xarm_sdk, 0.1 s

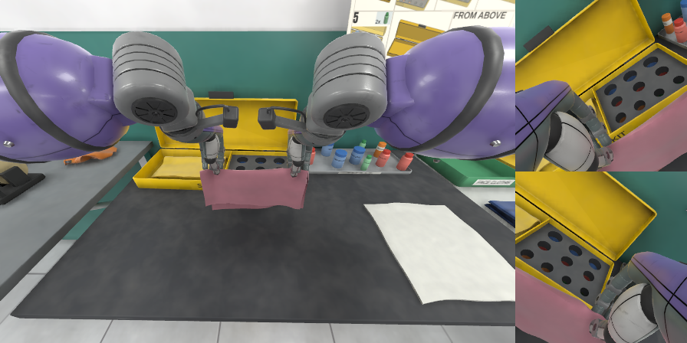R 500 -83 180, 2 0 -100, 100 -5 2, 1, tips 16 41 122, 21 58 125, 4 58 124, -12 53 122. L 508 92 181, 1 0 -100, -100 5 -1, 1, tips 17 -41 122, 21 -57 125, 4 -57 125, -13 -53 122. Base. Head 0 38. Camera 197 -1 414, 79 0 -62, 0 -100 0
right.set_servo_cartesian([499.9, -82.6, 180.4, 178.8, -0.2, 87.2])
right.set_gripper_position(12)
right.move_thumb(16.0, 41.3, 122.4)
right.move_index(21.1, 57.7, 125.1)
right.move_middle(3.8, 57.5, 124.3)
right.move_ring(-12.3, 53.4, 121.5)
left.set_servo_cartesian([508.3, 92.0, 180.7, -179.2, 0.0, -92.6])
left.set_gripper_position(6)
left.move_thumb(16.6, -41.5, 122.5)
left.move_index(20.6, -57.4, 124.8)
left.move_middle(4.2, -56.9, 124.9)
left.move_ring(-12.6, -52.6, 121.9)
base.move(0.0, 0.0, 0.0)
head.move(-0.1, 38.0)

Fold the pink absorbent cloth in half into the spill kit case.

right.set_servo_cartesian([499.6, -82.1, 180.6, 178.8, -0.1, 87.2])
right.set_gripper_position(0)
right.move_thumb(17.5, 54.5, 117.3)
right.move_index(20.6, 47.2, 121.0)
right.move_middle(4.2, 54.1, 123.4)
right.move_ring(-12.3, 53.7, 121.2)
left.set_servo_cartesian([508.0, 92.6, 180.9, -179.2, 0.0, -92.6])
left.set_gripper_position(0)
left.move_thumb(17.3, -54.9, 117.1)
left.move_index(20.2, -48.0, 121.4)
left.move_middle(4.8, -52.8, 122.7)
left.move_ring(-12.6, -53.4, 121.9)
base.move(2.9, 32.6, 0.0)
